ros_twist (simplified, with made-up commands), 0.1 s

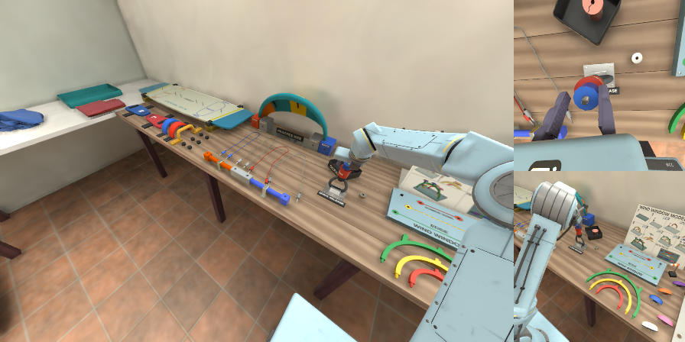R 645 237 993, 41 5 -91, 12 -99 0, 45. Base. Camera 6 234 1459, 58 44 -69, 60 -80 0

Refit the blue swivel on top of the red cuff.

twist: {linear: {x: 0.001, y: -0.013, z: 0.004}, angular: {x: 0.00, y: 0.00, z: 0.00}}
gripper: {position: 0.045}
cmd_vel: {linear: {x: 0.000, y: 0.000}, angular: {z: 0.00}}
